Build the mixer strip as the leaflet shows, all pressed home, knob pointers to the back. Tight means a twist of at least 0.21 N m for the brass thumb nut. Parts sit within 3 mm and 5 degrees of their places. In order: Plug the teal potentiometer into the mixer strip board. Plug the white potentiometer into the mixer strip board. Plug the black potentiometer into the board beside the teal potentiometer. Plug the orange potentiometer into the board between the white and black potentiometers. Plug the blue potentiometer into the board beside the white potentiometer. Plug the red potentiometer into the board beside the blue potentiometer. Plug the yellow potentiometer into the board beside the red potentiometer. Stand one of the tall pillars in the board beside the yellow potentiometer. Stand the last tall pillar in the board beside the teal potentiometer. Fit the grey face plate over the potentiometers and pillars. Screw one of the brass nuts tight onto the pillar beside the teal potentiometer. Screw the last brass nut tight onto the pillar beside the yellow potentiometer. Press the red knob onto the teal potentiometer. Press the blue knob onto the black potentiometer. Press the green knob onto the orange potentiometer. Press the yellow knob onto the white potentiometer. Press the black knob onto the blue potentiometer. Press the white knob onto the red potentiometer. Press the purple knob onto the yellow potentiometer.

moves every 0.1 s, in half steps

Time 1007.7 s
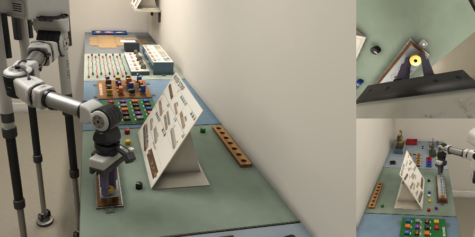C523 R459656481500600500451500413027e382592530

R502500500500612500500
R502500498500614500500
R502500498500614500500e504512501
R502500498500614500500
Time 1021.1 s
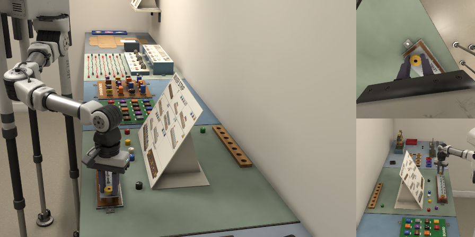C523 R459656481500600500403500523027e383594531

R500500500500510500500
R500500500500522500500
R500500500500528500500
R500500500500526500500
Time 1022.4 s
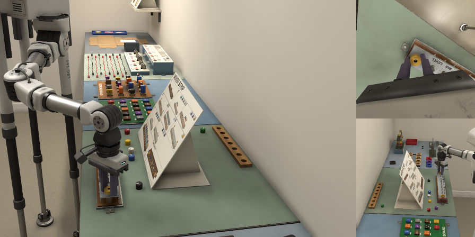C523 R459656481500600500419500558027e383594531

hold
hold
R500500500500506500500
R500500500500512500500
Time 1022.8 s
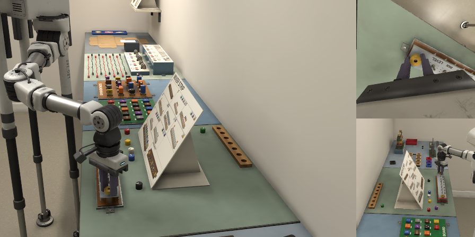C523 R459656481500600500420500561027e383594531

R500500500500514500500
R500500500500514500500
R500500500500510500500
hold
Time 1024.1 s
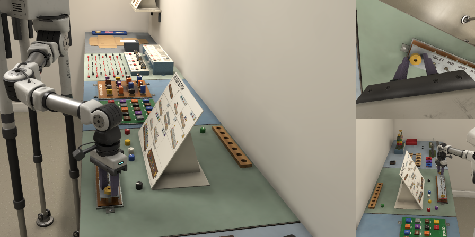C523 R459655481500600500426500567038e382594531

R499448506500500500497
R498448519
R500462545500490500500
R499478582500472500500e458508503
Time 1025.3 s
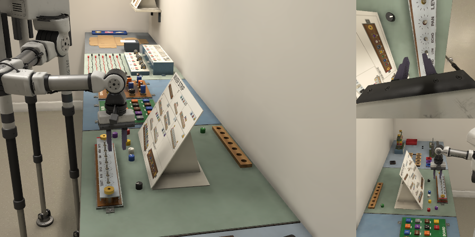C523 R458644528500600499408500462035e367591531

R499500582502424502500
R497500582500424502500e504502499
R497500582500424500500
R497500582502424500500
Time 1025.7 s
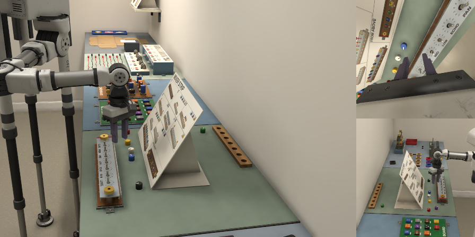C523 R457644545500600499443500418035e367591531

R499500582502422500500
R499500582502422500500
R497500582500424500500
R497498582500424500500e530500498
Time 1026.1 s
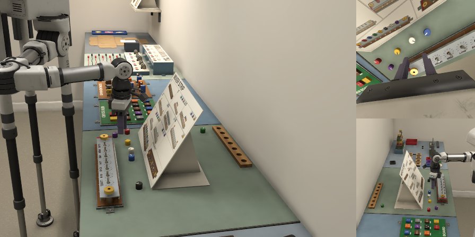C523 R457644563500600499498499400035e372589530

R499500582500424500500e534502497
R499500582502424500500e538502498
R498506584502424500500
R497518591500426500500
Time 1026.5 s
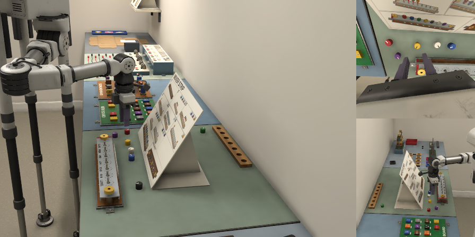C523 R457645582500600500553500415035e380589530

R497536582500440500500
R498554558502460502500
R499556533502478502500
R499544515
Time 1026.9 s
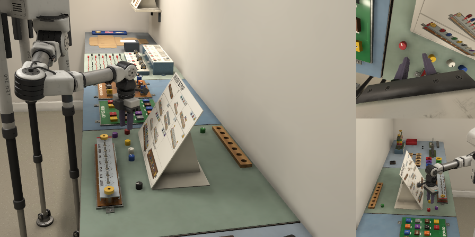C523 R456656593499600500574500432035e390593531

R499526504500498498500
R500510500
R500502500500500500500
hold
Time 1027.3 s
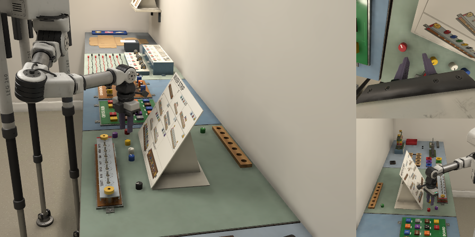C523 R456658593500600500574500433035e390595531

hold
R499500523
R500504545e534518507
R498508549
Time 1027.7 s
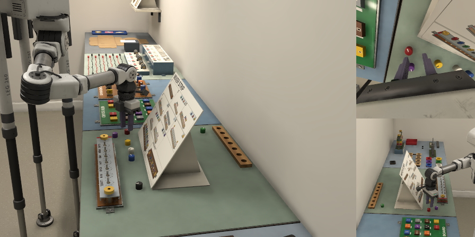C523 R456659599500600500574500433035e394596532

R498512539
R499522523
R500528508
R500524500
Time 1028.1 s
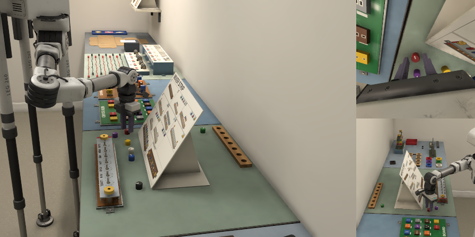C523 R456664603500600500574500433035e398600534

R502516500
R500508500
hold
hold
R500500500500500500465
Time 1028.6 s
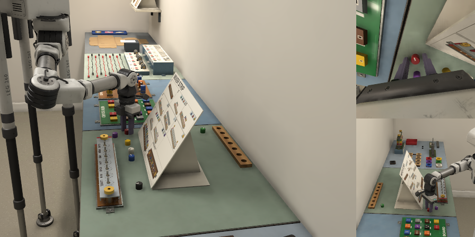C523 R456665603500600500574500433035e398600534

hold
hold
hold
hold
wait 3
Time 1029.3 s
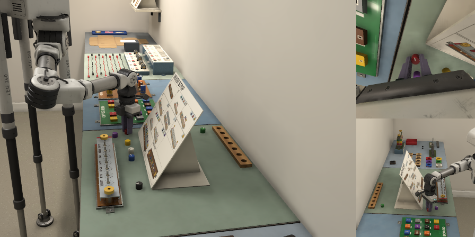C523 R456665603500600500574500433021e398600534

R500474500
R500444498
R499420494500504500500e496468491
R496412482500510500500e486466491
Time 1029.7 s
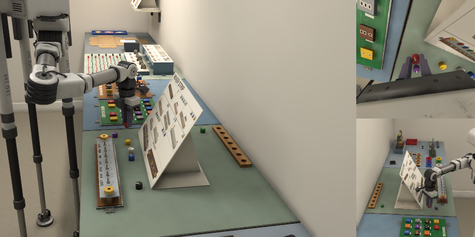C523 R456655603500600500573500432021e398596533

R487432450500524502500e448468485
R478458417500538502500e409480485
R470482392500548500500
R466496382500552500500
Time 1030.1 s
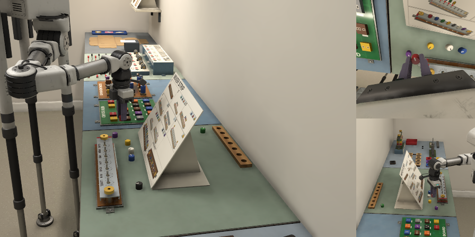C523 R452644587500600500554500416021e381591530

R466500382500554500500
R469500386498550500500
R474506401498538500500e430502515
R479510423498526500500e448508513
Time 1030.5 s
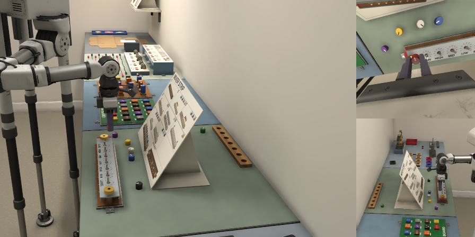C523 R445645563500600501521500402021e359590533

R487518452498514500500
R493522477
R498514492500502500500
hold
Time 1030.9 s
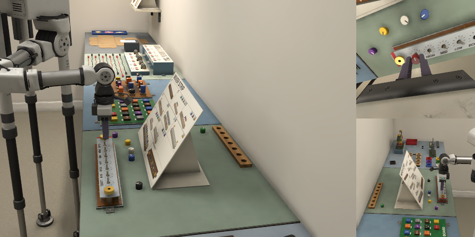C523 R443648556500600500514500401021e355592534

hold
hold
R498502500
R496506499
R493508497
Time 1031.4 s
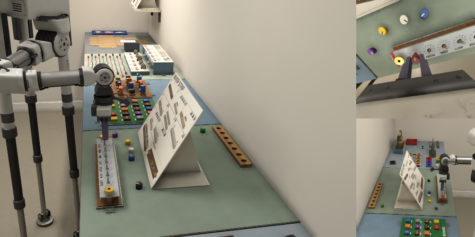C523 R442649556500600500514500401021e354592534

R493508497500498500500
R498510498
R500510500
R500512500
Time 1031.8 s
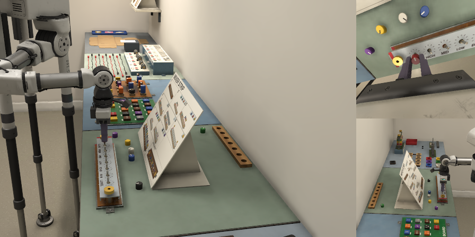C523 R442651555500600500515500401021e353593535

R500512500
R500512500
R500510500
R500510500
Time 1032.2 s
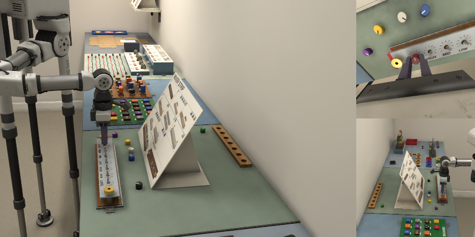C523 R442653555500600500515500401021e353594535

R500512500
R500516500
R500520500
R500524500
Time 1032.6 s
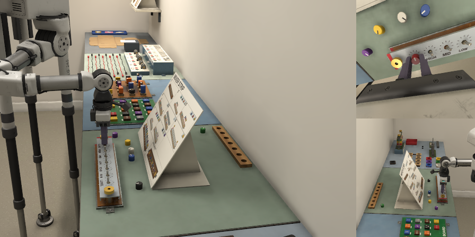C523 R442654555501600500515500401021e353594535

R500502500
hold
R500500500
hold
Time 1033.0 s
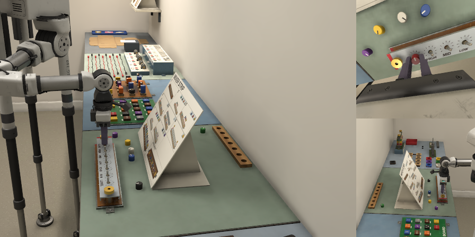C523 R442654555500600500515500401021e353594535

hold
hold
R500512500
R500520500
R500516500
